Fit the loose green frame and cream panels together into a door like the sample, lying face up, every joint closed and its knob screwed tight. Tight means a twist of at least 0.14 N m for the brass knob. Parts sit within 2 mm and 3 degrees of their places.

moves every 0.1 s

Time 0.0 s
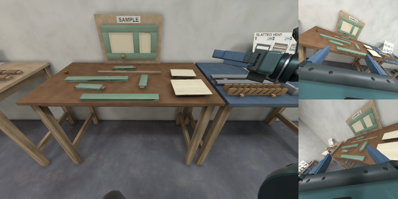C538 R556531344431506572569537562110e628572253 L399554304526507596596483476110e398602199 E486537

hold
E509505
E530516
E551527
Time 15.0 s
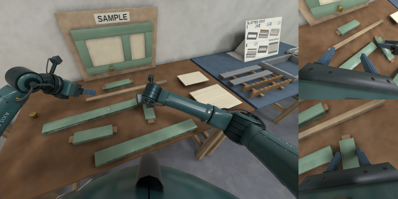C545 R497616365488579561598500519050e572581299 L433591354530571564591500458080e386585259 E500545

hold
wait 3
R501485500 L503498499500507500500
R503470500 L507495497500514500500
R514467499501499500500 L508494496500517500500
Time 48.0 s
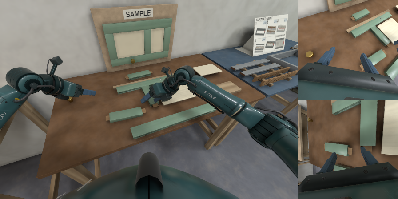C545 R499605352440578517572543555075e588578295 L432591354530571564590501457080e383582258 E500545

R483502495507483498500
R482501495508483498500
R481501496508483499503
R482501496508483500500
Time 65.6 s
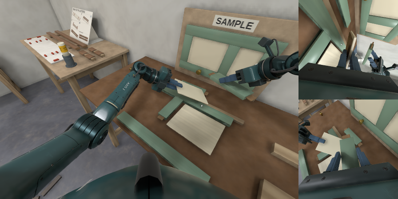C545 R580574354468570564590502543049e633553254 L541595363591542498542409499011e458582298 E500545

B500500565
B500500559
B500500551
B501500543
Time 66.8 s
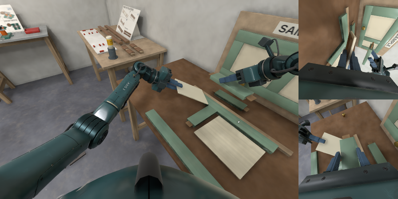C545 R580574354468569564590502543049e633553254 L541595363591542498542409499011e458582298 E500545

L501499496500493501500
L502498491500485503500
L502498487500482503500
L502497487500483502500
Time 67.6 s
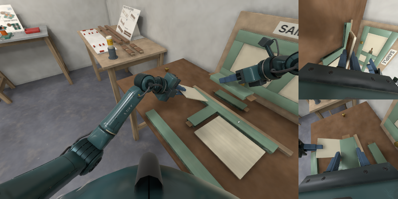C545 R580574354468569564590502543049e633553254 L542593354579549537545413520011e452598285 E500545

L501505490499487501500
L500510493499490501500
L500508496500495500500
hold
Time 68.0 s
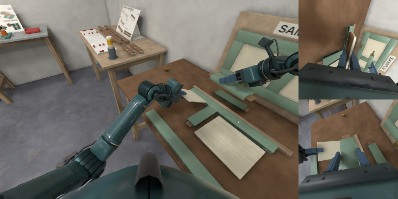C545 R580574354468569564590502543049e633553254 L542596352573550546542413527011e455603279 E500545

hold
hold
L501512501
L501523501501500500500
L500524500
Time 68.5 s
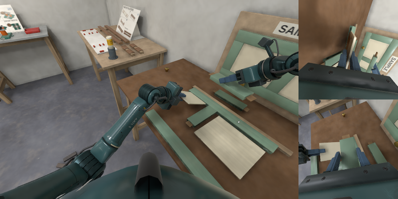C545 R580574354468569564590502543049e633553254 L542601352573550546543414526011e455604277 E500545

L499516500500500500525
L497517498
L495520496500500500537
L496522497
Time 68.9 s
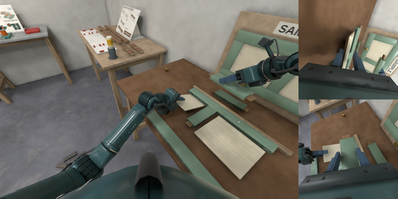C545 R580574354468569564590502543049e633553254 L541609351573550547543414526035e453606274 E500545

L497522498500500500525
L499514499
hold
hold
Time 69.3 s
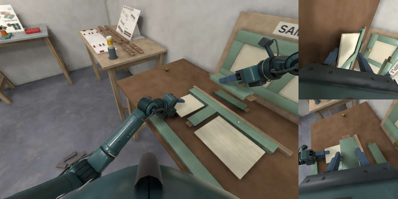C545 R580574354468569564590502543049e633553254 L541615351573550547542413526059e452607272 E500545

L499502499
L494502496
L488502492
L484501490
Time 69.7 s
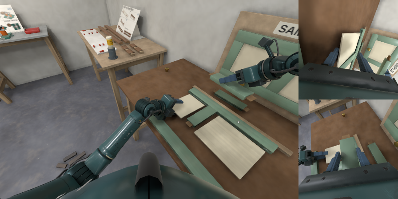C545 R580574354468569564590502543049e633553254 L538614349573549547542413526059e450608271 E500545

L483499490
L486491492
L489480494
L492471495
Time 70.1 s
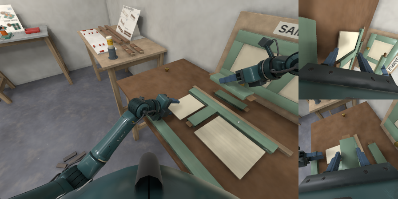C545 R580574354468569564590502543049e633553254 L532609346573550547543413526060e445610269 E500545

L495469496
L498479498
hold
hold
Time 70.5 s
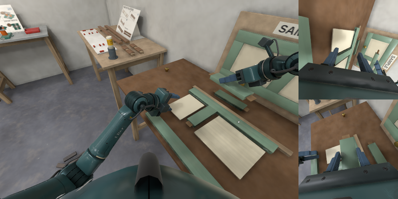C545 R580574354468569564590502543049e633553254 L531602345573550547543414526060e445609271 E500545

hold
R492506506500507500500 L477498501500503506503
R485512512500515500500 L453495503501506512505
R480514515500518500500 L441494505501507514500
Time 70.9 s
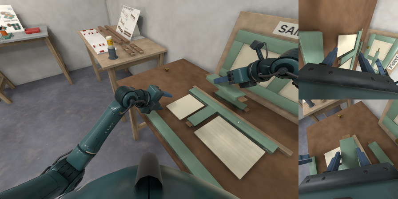C545 R576577357477569568595502530049e631557258 L519601346569558543553419523065e438607273 E500545

R481513514500519499500 L442494503501507514503
R481514514500519499500 L442494503502508514500
R481514514501518500500 L442494504503508513500
R482513514501518500500 L442494504504507513500
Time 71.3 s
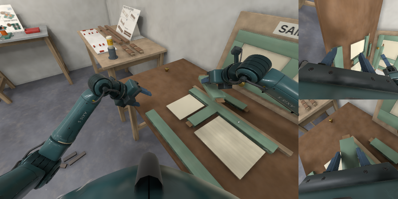C545 R568583363496569572600502504049e622566270 L494599347561569539570430513068e421600277 E500545

R483513513500519500500 L442493504504507513505
R482514513500519499500 L442494504505507513500
R481514513501518499500 L442494504505507513500
R481513512501518499500 L442493504506507513500
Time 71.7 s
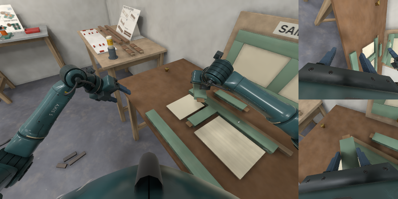C545 R560589369516568571597502476049e609574283 L470596349550577539584445501073e405592276 E500545

R482513512500518500500e467505526 L442493505507507512505
R482513512500518500500e468498526 L443493505507507512500
R482513512500518499500e468494525 L444493505507507512500
R481513511501518499500e465493524 L449493505508507511500
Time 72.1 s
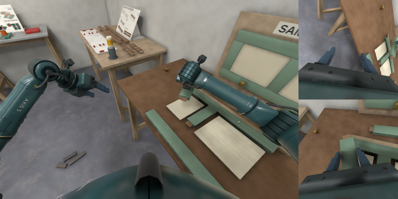C545 R553595375535568564587502450049e594574294 L445593351541581543591461486078e392584271 E500545

R481513511501518500500e464493522 L456495504509507511500
R482513511500518500500e460494520 L468496504511508511500
R482513511500518500500e458493518 L479497503512508511503
R481513510501518500500e456490516 L489498503513508511500
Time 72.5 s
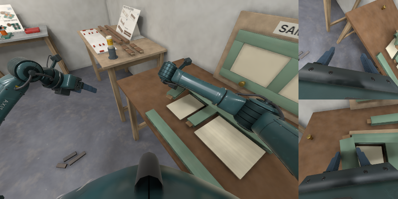C545 R545600379551568553570502429049e578571303 L433591353533579551593480470081e385580264 E500545

R482514509501517499500e455489513 L495499502514508511500
R485517508500513499500e461491508 L498499503515509509500
R489519505500510500500e468494505 L500499502514508508500
R495512503e484496502 L500499501509505505500
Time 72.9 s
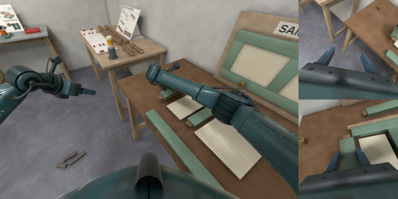C545 R539608382561567542555502417049e561567307 L433591354530571563590500457081e382579259 E500545

hold
R500500500
R500500500500500500500
hold
hold
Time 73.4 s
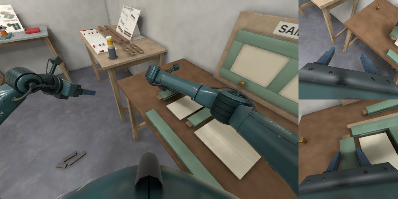C545 R539608383561567542555502417049e559567307 L432591354531571564590501456081e381579258 E500545

hold
R502510494500501501500e506501500
R505520490e510501500
R507520491e509502500
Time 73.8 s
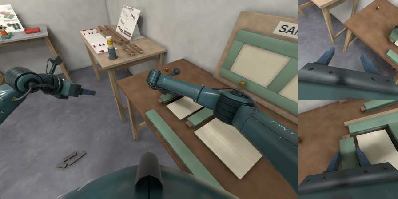C545 R540614380561568542555503416049e562567307 L432591354531571564590500456081e381579258 E500545

R505514495e506500500
R507508493e510497501 L500500500
R509502490e516494501
R510500488e518492501
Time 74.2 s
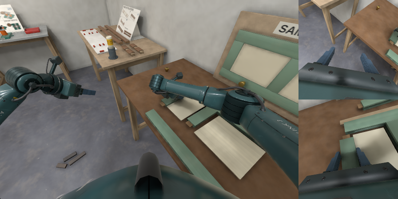C545 R543616377560568542555503417049e566566307 L432591354531571564590500456081e381579258 E500545

R510500487e517491501
R509500489e514492501
R507499491e510493501
hold
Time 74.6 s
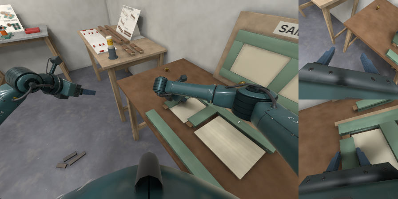C545 R546617372560568542555503416049e573563307 L432591354531571564590500456081e381579258 E500545

hold
R500500500500501500500
hold
hold
R500500500
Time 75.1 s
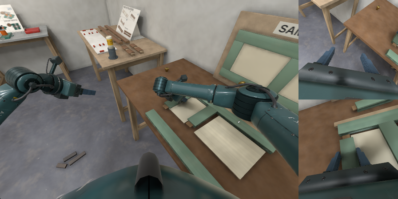C545 R547617372561568542554503416049e573562307 L432591354531571564590500456081e381579258 E500545

R501501502e499496501
R505501504e500494502
R508501505e503493501
R510501505e505495500
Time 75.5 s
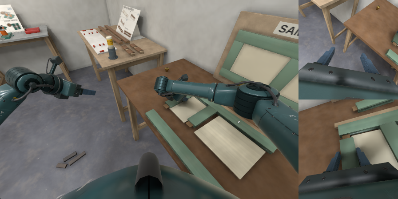C545 R548617374560568542554503416049e574560307 L432591354531571564590500456081e382579258 E500545

R511501506
R512501507
R511501506
R507501504
